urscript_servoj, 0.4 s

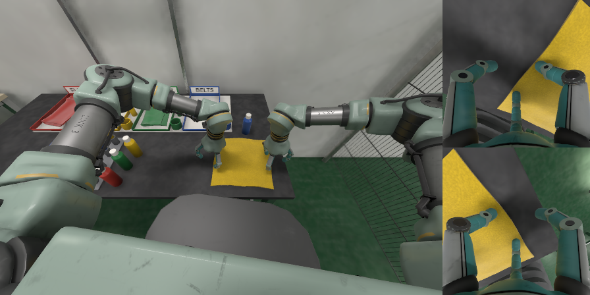R joints 93 29 -113 104 -123 90 14, 479 -164 843, 1 -14 -99, -82 -57 7, 73, tips 0 -45 146, 39 22 147, -39 22 146. L joints 93 21 -113 104 -121 91 31, 455 105 843, -1 14 -99, 90 -43 -7, 73, tips 0 45 147, 39 -22 147, -39 -22 147. Torso joints 355. Base. Head 8 52. Camera 101 10 1382, 61 9 -79, 14 -99 0
servoj([1.6196, 0.5099, -1.9734, 1.8068, -2.1412, 1.5776, 0.2408]) # right
rq_move(123) # right
set_thumb([0.000, -0.045, 0.146]) # right
set_index([0.039, 0.022, 0.147]) # right
set_middle([-0.039, 0.022, 0.146]) # right
servoj([1.6178, 0.3710, -1.9684, 1.8183, -2.1070, 1.5914, 0.5351]) # left
rq_move(124) # left
set_thumb([0.000, 0.045, 0.147]) # left
set_index([0.039, -0.022, 0.147]) # left
set_middle([-0.039, -0.022, 0.147]) # left
set_torso([0.355])
set_base([0.000, 0.000, 0.0000])
set_head([0.1409, 0.9078])

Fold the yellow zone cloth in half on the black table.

servoj([1.5986, 0.5047, -1.9781, 1.7900, -2.1513, 1.5618, 0.2436]) # right
rq_move(124) # right
set_thumb([0.000, -0.044, 0.146]) # right
set_index([0.038, 0.022, 0.147]) # right
set_middle([-0.038, 0.022, 0.147]) # right
servoj([1.5977, 0.3670, -1.9752, 1.8029, -2.1184, 1.5773, 0.5367]) # left
rq_move(123) # left
set_index([0.038, -0.022, 0.147]) # left
